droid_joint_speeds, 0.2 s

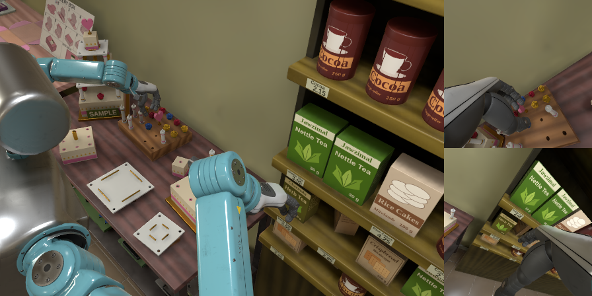R joints 126 76 -75 128 84 -97 59, 449 -330 397, 0 0 -100, 98 -18 0, 96, tips 15 -12 123, 21 106 124, 4 106 125. L joints 78 69 -68 114 47 -75 67, 559 365 184, 2 0 -100, -94 -34 -2, 27, tips 16 -26 124, 24 -68 126, 6 -68 125. Torso joints 187. Base. Camera 112 -629 1007, 45 58 -68, 81 -59 3

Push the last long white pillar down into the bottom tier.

[0.00, 0.00, 0.00, 0.00, 0.00, 0.00, 0.00, 0.00, 0.000, 0.000, 0.000, 0.000, 0.000, 0.000, 0.000, 0.000, 0.000, -0.17, 0.44, 0.10, -0.09, 0.06, 0.05, 0.24, 0.72, 0.000, 0.000, 0.000, 0.000, 0.000, 0.000, 0.000, 0.000, 0.000, 0.000, 0.000, 0.000, 0.00]
